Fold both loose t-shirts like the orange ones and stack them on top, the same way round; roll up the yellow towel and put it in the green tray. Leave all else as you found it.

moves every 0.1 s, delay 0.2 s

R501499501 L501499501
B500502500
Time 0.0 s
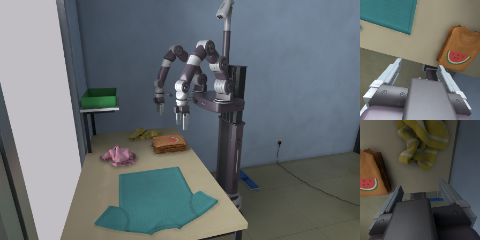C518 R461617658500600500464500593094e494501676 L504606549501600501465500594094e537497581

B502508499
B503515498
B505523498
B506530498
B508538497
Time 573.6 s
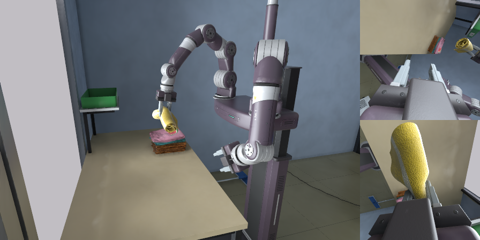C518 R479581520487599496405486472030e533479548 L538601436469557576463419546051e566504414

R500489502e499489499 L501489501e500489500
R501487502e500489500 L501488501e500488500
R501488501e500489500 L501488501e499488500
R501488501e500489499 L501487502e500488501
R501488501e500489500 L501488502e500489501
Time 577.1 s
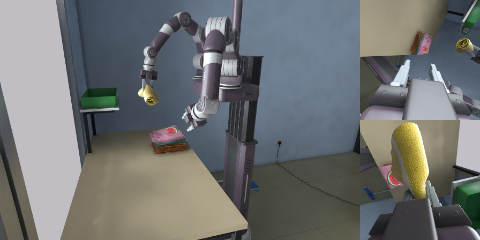C518 R448561575487599496405486473030e504458600 L507581491470558576463419546051e535483465

B514441498
B513445498
B511452498
B510459499
B508468499
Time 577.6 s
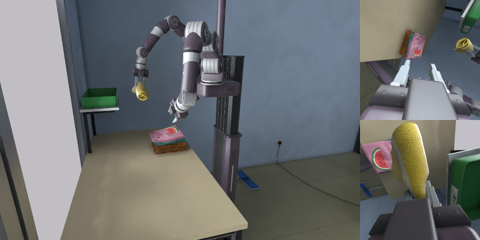C518 R432561606487599496404486474030e488458630 L490581521471558576463420547051e518483494

B506476499
B503485499
B501494500
hold
hold
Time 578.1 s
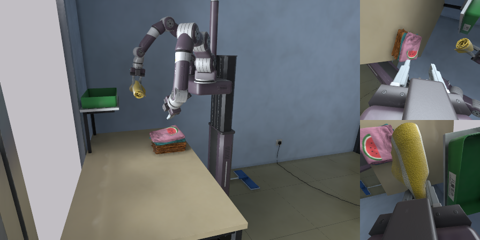C518 R426561619487599496404486474030e480458645 L483581534471558576464420547051e510483509

hold
hold
hold
hold
hold
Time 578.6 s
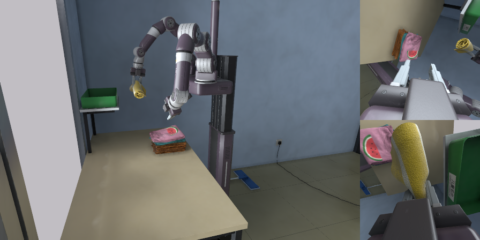C518 R426561618487599496404486474030e480458645 L483581533471558576464419547051e510483509

hold
hold
hold
R496491506500500501500
R492482510499500502500
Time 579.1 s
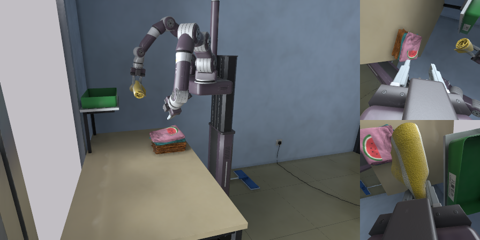C518 R426561618486599496404486474030e480458645 L483581533471557576464419547051e510483509

R489479511499501503500
R487481510
R484483508500500502500
R482485508499500503500
R481488508
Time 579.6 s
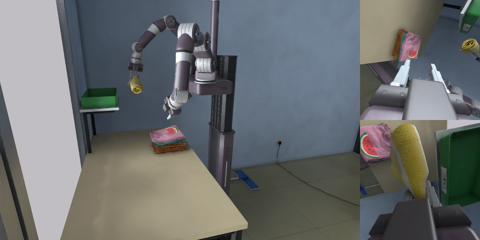C518 R421552622483599496405483475030e482456648 L484581533471557576464419547051e510483509

R480490508500501503500
R477492508499501504500
R473494508499500504500
R468495507499500504500
R464496506499500505500
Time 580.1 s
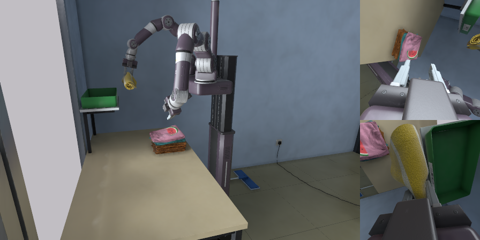C518 R407547626478597494406477476030e477456650 L483581533471558576464419547051e510483509

R462496504499500505500
R462497503499500505500
R464497501498500505500
R467497500498500505500
R470499498499500505500
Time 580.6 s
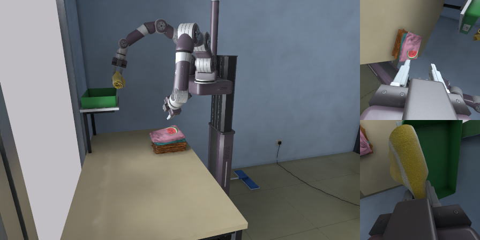C518 R389546628472596493407471476030e467462649 L483581533471558576464419547051e510483509

R473501497499500504500
R474503496499500504500
R475505496499500505500
R476507496499500505500
R477508496498500504500
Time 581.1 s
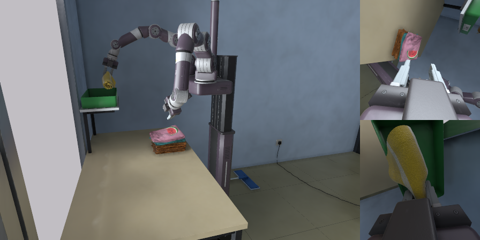C518 R371547626465593491410464476030e456472648 L483581533471558576464419547051e510483509

R479510495498500504500
R481510495499500504500
R489507496499500503500
hold
hold
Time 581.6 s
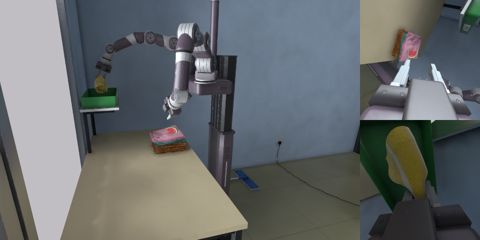C518 R361552623460591490412459477030e449480646 L483581533471558576464419547051e510483509

R502498502500500501500
hold
R501499501
hold
hold
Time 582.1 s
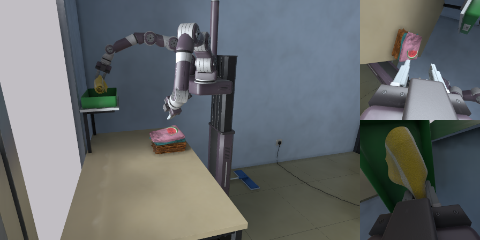C518 R361552623459591489412458477030e449481646 L483581533471557576464419547051e510483509

hold
hold
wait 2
R494512500499500501500
R488525498499500503500
R487531498499500503500
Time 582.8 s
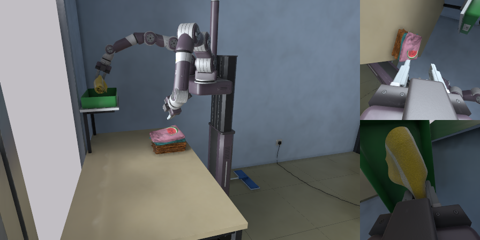C518 R360554623459590489413457477030e448482646 L484581533471557576464419547051e510483509

R489528498499500504500
R493524499499500504500
R497521499499500504500
R499518500499500504500
R500517501499500503500
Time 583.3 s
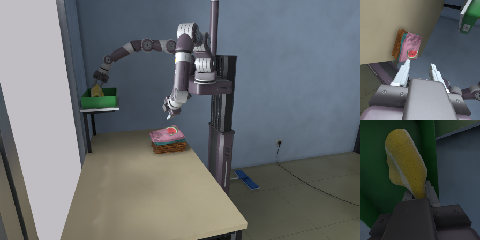C518 R354567621454588488415453478030e444492645 L483581533471558576464419547051e510483509

R501516502499500503500
R502515502499500503500
R504513502499500503500
R506511503499500503500
R508509503499500503500
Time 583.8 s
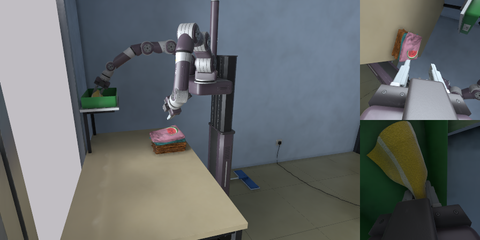C518 R354577621450585487417448479030e444496644 L483581533471558576464419547051e510483509

R509507504499500503500
R507504503
hold
R501499501
hold
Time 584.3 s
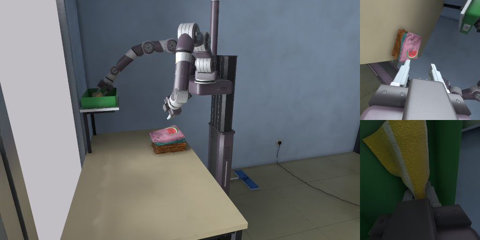C518 R357581622446583486420444480030e445496645 L483581533471557576464419547051e510483509

R501497501
R504488502501500496500
R508478503502500492500
R510475504503500490500
R511479505503500489500
R511484504503500489500
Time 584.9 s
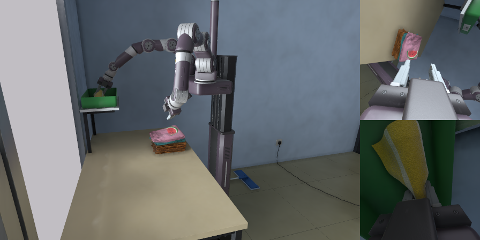C518 R359575622452587488416451478030e446492645 L483581533471558576464419547051e510483509

R511490504503500489500
R512495505503500490500
R513499505502500491500
R514501505502500491500
R515502505503500491500
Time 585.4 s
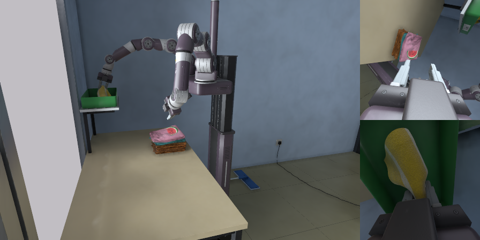C518 R365569624470595492408469476030e445489645 L483581533471558576464419547051e510483509

R512502505502500492500
R509503504502500492500
R506506503e493505498 Le499501501
R504509502e496503499
R503513502500500499500e496507499 Le500501502
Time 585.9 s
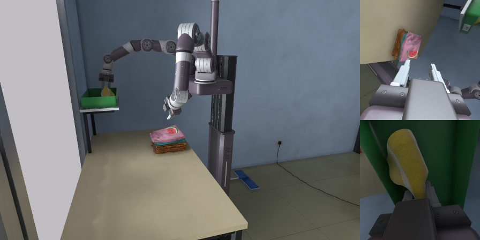C518 R370571625484599496404484475030e443492644 L483581533471557576464419547051e510483509

R503517502
R502520501
R501522501
R501514501
hold
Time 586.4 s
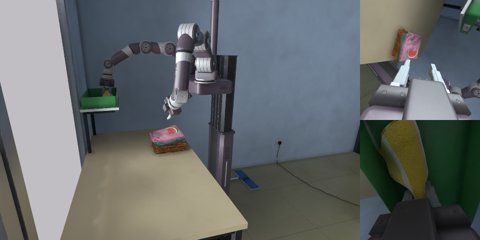C518 R371582626485599496404485475030e441497644 L483581533471557576464419547051e511483510

hold
R502504502
R502503502500500499530
R501499501
R499496501500500500530
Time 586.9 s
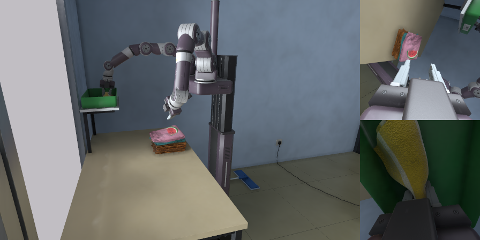C518 R371582626485599496404484476030e441497644 L483581533471557576464419547051e510483510

R498493501
R499496501500500501509
R499498501499500502500
R499498501
R500498501
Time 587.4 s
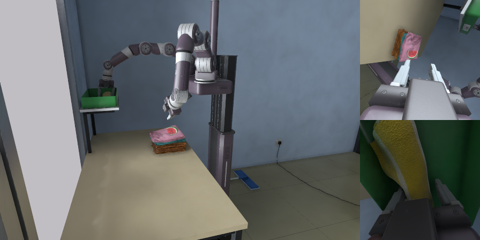C518 R370581625484599496404484476078e441497644 L483581533471557576464419547051e511483510

R501497501
R503488501
R504477502500500501500
R505471502
R506472503
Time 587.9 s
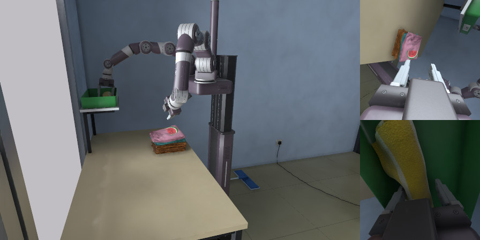C518 R370578625483598496405482476078e442495644 L483581533471558576464419547051e511483510

R505473503500500500500
R504473504500500501500
R508477508
R511480513
R512481516499500500500
